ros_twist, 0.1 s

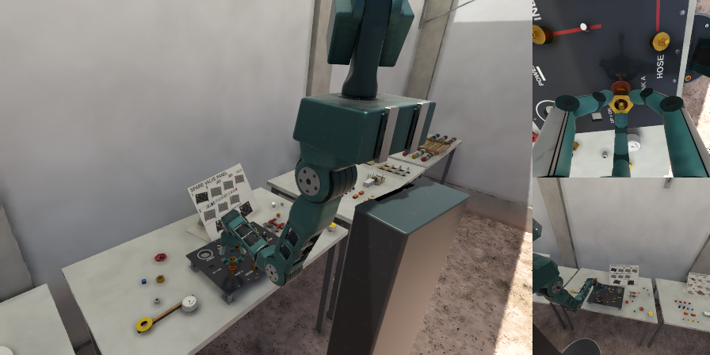R 507 -6 110, 0 0 -100, -88 48 0, 25, tips 0 -21 152, 18 10 152, -17 10 152. Base. Camera -294 442 899, 73 -55 -42, -59 -81 4

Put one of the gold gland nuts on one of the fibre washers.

twist: {linear: {x: 0.001, y: 0.000, z: -0.023}, angular: {x: 0.00, y: 0.00, z: 0.00}}
gripper: {position: 0.010}
thumb: {thumb_x: 0.000, thumb_y: 0.000, thumb_z: 0.000}
index: {index_x: 0.000, index_y: 0.000, index_z: 0.000}
middle: {middle_x: 0.000, middle_y: 0.000, middle_z: 0.000}
cmd_vel: {linear: {x: 0.000, y: 0.000}, angular: {z: 0.00}}
